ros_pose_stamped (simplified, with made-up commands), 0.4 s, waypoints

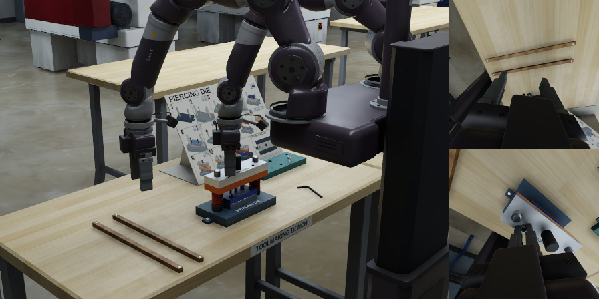R 359 81 138, 0 -1 -100, 74 -68 0, 12. L 389 359 184, 1 0 -100, 93 -37 1, 70. Base. Camera -702 1198 736, 66 -68 -33, -72 -69 0
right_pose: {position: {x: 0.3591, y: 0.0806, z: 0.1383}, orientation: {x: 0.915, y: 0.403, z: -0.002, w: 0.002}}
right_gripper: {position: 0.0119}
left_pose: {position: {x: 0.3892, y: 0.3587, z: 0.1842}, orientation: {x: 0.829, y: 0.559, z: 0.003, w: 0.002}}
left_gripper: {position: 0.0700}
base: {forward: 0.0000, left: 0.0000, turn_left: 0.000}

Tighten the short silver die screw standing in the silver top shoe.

right_pose: {position: {x: 0.3575, y: 0.0858, z: 0.1383}, orientation: {x: 0.997, y: -0.071, z: -0.001, w: 0.003}}
right_gripper: {position: 0.0000}
base: {forward: 0.0000, left: 0.0001, turn_left: 0.000}
